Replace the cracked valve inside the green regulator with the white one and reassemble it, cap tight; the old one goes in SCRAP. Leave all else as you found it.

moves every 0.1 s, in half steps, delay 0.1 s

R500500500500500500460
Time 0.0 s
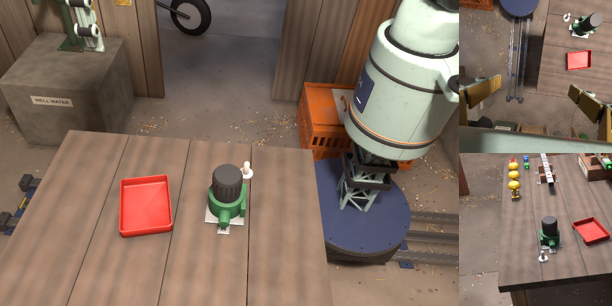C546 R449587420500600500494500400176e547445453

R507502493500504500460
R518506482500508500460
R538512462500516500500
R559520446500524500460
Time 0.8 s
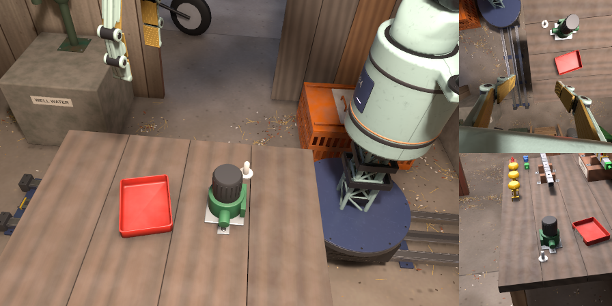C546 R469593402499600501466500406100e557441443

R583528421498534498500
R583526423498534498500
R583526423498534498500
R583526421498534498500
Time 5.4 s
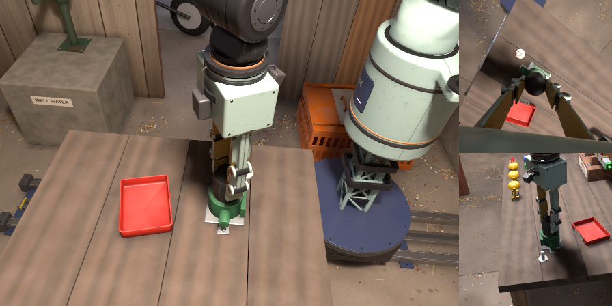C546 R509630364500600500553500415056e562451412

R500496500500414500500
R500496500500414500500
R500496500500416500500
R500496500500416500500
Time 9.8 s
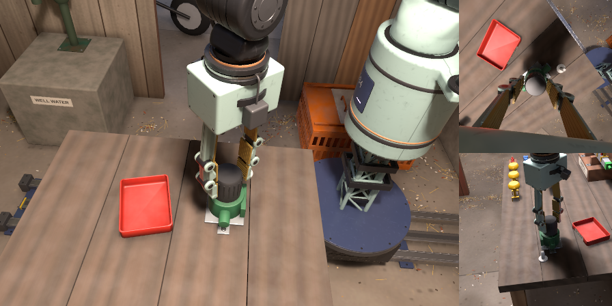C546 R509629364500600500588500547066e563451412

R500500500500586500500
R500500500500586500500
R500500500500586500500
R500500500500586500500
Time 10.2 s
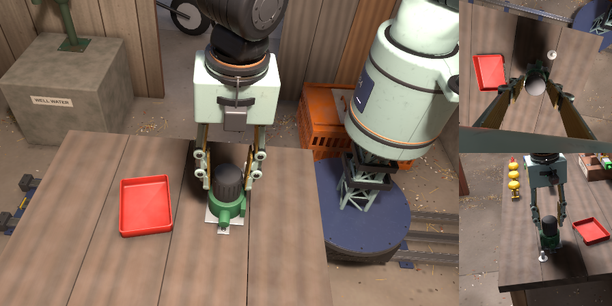C546 R509629364500600500599500487066e563451412

R500500500500586498500
R500500500500586498500
R500500500500586500500
R500500500500586500500
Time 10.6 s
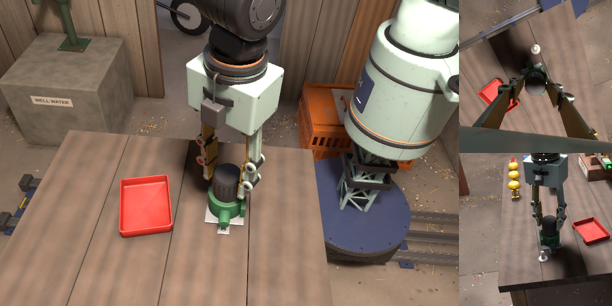C546 R509629364500600500573500432066e562451412

R500500500500588500500
R500500500500586500500
R500500500500586500500
R500500500500586500500
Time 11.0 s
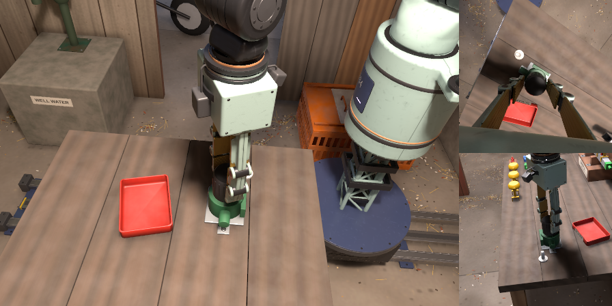C546 R510629364500600500520500402066e563451412

R500500500500586500500
R500500500500586500500
R500500500500586500500
R500500500500586500500
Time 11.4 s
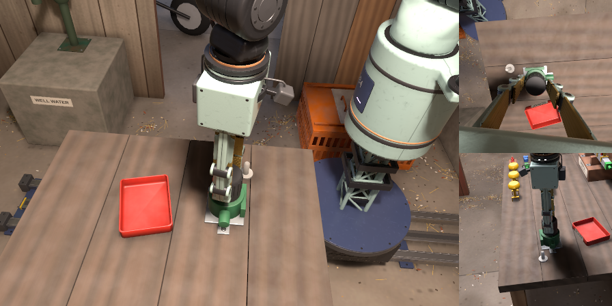C546 R509629364500600500459500409066e563451412

R500500500500586500500
R500500500500586500500
R500500500500584500500
R500500500500560500500
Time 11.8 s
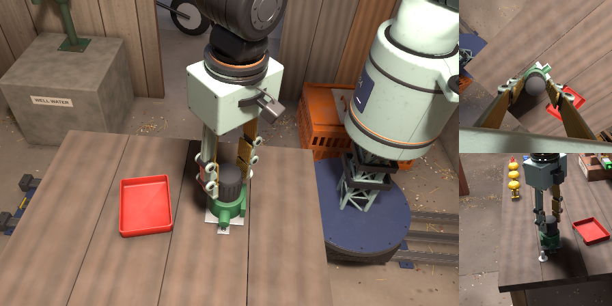C546 R509630364500600500414500449066e563451412

hold
R500500500500504500500
R500500500500498500477
hold
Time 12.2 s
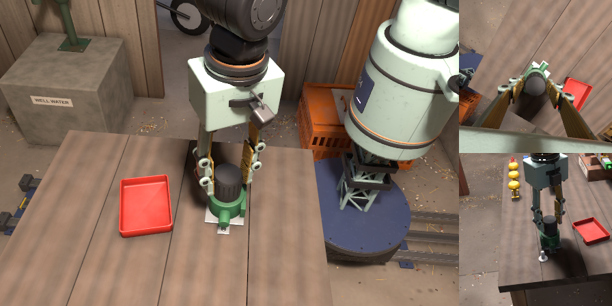C546 R509629364500600500409500459064e563451412

R500500500500500500500
hold
R500500500500498500500
R500500500500472500500
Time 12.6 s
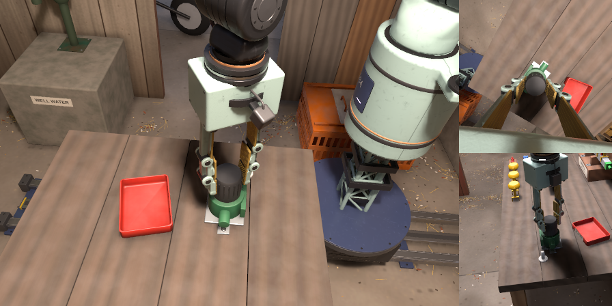C546 R509629364500600500409500459056e563451412

R500500500500438500500
R500498500500418500500
R500498500500414500500
R500498500500414500500
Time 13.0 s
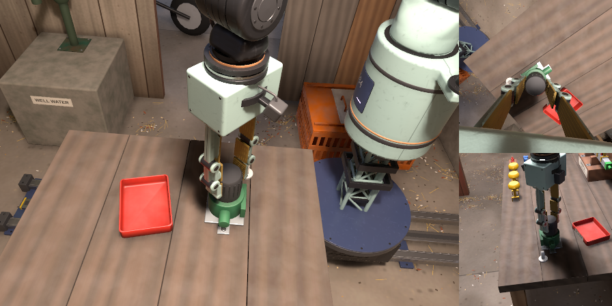C546 R509629364500600500441500420056e563451412

R500498500500414500500
R500496500500414500500
R500496500500414500500
R500496500500414500500
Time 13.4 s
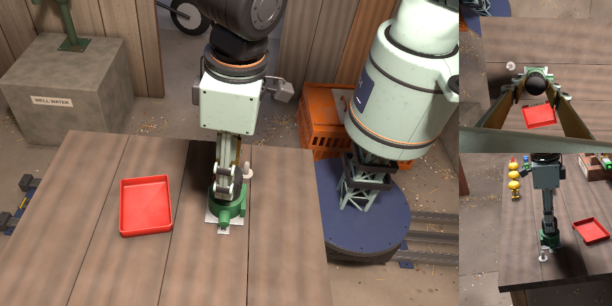C546 R509629364500600500498500400056e563451412

R500496500500414500500
R500496500500412500500
R500496500500412500500
R500496500500414500500
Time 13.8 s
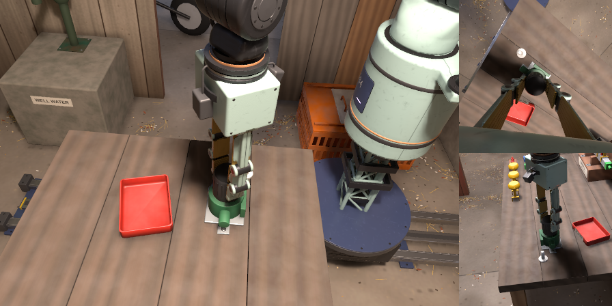C546 R509629364500600500557500418056e563451412

R500496500500414500500
R500496500500414500500
R500496500500414500500
R500496500500414500500
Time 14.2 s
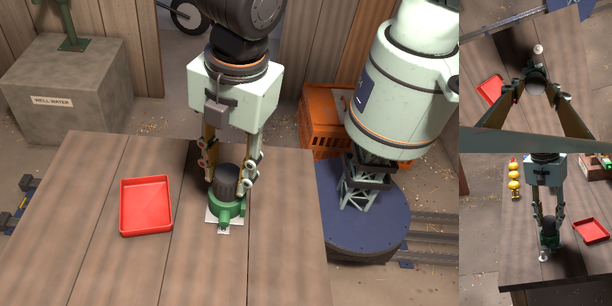C546 R509629364500600500594500466056e563451412

R500496500500414500500
R500496500500414500500
R500496500500414500500
R500496500500414500500
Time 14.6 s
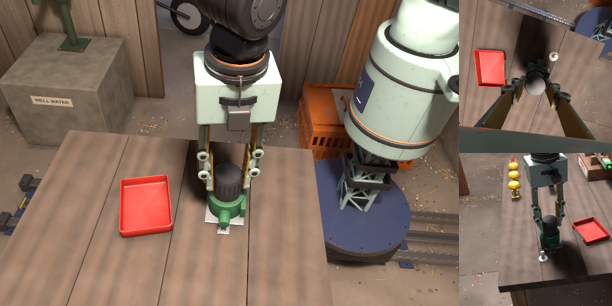C546 R509629364500600500596500527056e563451412

R500496500500412500500
R500496500500412500500
R500496500500414500500
R500496500500414500500
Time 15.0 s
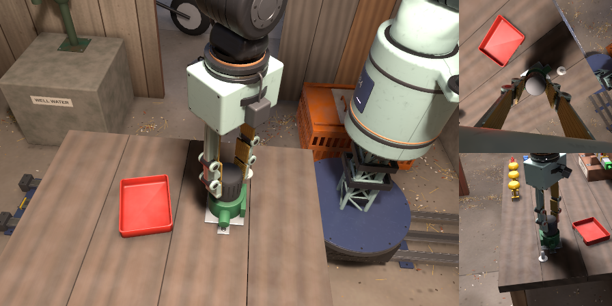C546 R510629364500600500563500578056e563451412

R500496500500414500500
R500496500500414500500
R500496500500414500500
R500496500500414500500
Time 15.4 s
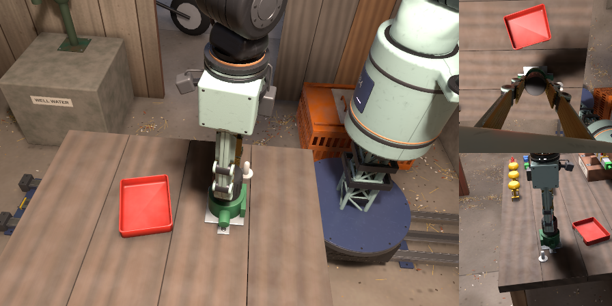C546 R510629364500600500506500600056e563451412

R500496500500414500500
R500496500500414500500
R500496500500434500500
R500496500500468500500
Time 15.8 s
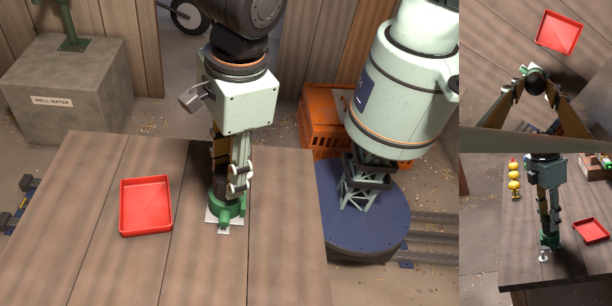C546 R510629364500600500451500587056e563451412

hold
hold
R500500500
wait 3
R500500500500500500510
hold
hold
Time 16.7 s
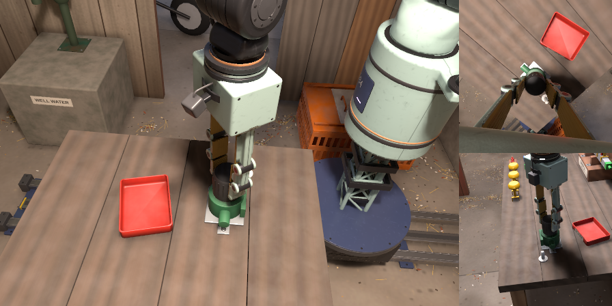C546 R510629364500600500448500585058e563451412

hold
R500500500500504500500
R500500500500530500500
R500498500500560500500
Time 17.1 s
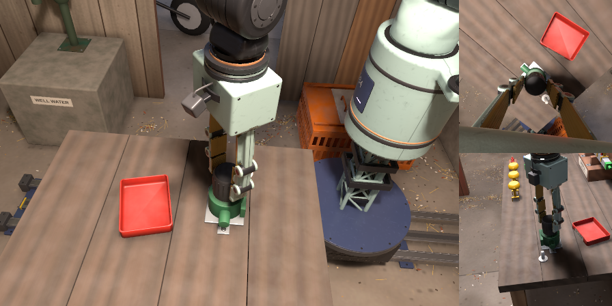C546 R509629364500600500450500587066e563451412

R500498500500580500500
R500498500500586500500
R500500500500586500500
R500502500500586500500
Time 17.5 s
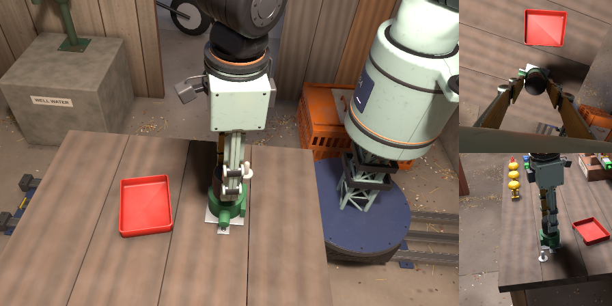C546 R509629364500600500504500600066e563451413

R500502500500586500500
R500502500500586500500
R500500500500586500500
R500500500500588500500
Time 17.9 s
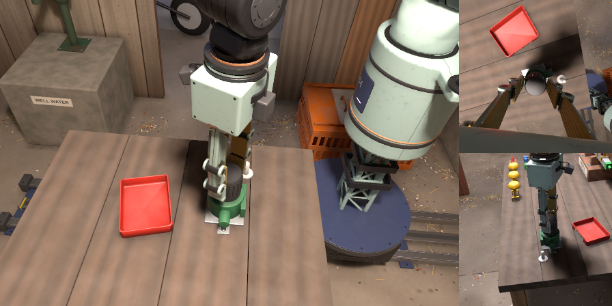C546 R509629364500600500561500579066e563451413

R500500500500586500500
R500500500500586500500
R500500500500586500500
R500500500500586500500
